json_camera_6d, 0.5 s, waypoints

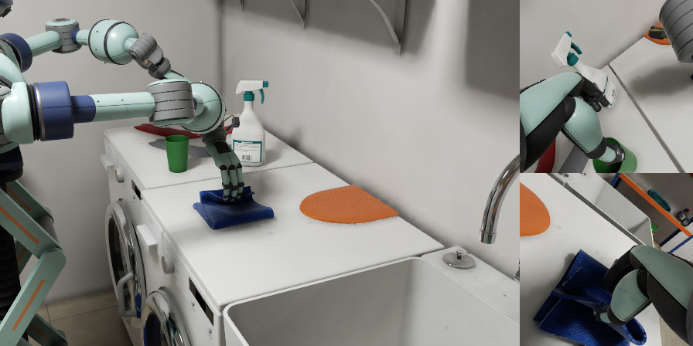R -74 51 1481, 2 95 30, 45 26 -85, 32, tips 15 25 124, 21 71 125, 4 72 125, -13 71 122. L -216 -166 1646, -1 93 38, -92 14 -37, 70, tips 15 -4 124, 21 -89 126, 4 -89 125, -12 -90 121. Camera 656, 2 -93 -37
{"right": {"position": [-0.074, 0.051, 1.481], "rotation": [0.893, -0.154, 0.423, 0.450, 0.260, -0.854], "gripper": 0.032, "thumb": [0.015, 0.025, 0.124], "index": [0.021, 0.071, 0.125], "middle": [0.004, 0.072, 0.125], "ring": [-0.013, 0.071, 0.122]}, "left": {"position": [-0.216, -0.166, 1.646], "rotation": [0.393, 0.352, -0.849, -0.919, 0.140, -0.368], "gripper": 0.070, "thumb": [0.015, -0.004, 0.124], "index": [0.021, -0.089, 0.126], "middle": [0.004, -0.089, 0.125], "ring": [-0.012, -0.090, 0.121]}}

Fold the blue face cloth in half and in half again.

{"right": {"position": [-0.063, 0.006, 1.473], "rotation": [0.844, -0.188, 0.503, 0.536, 0.251, -0.806], "gripper": 0.070, "thumb": [0.015, 0.005, 0.124], "index": [0.021, 0.089, 0.125], "middle": [0.004, 0.090, 0.126], "ring": [-0.013, 0.090, 0.122]}, "left": {"position": [-0.216, -0.166, 1.646], "rotation": [0.396, 0.353, -0.848, -0.918, 0.138, -0.371], "gripper": 0.070, "thumb": [0.015, -0.004, 0.124], "index": [0.021, -0.088, 0.126], "middle": [0.004, -0.088, 0.125], "ring": [-0.012, -0.090, 0.121]}}
